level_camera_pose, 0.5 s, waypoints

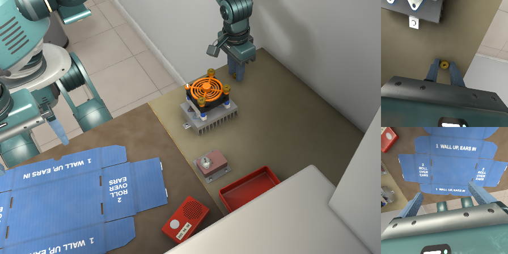R -342 471 330, 0 100 0, -87 0 -49, 110. L 61 659 695, 0 100 -1, -50 1 87, 26. Base. Camera 1459, -8 79 61, 99 10 0
R415618332500600500413500451110 L515665424500600499450501587026 B500500500

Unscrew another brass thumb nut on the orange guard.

L514637418501600499503501600026
